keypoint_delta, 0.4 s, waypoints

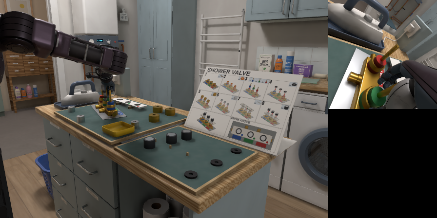R -302 288 1260, 0 100 0, -10 0 99, 42, tips 13 12 105, 20 67 105, 5 67 105, -8 34 55, -18 33 49. Base. Camera 372, 0 27 96, 100 0 0

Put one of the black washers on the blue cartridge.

R500472500500500495499500504t500500500i500500500m500501500r500500500l500500501 B500500500
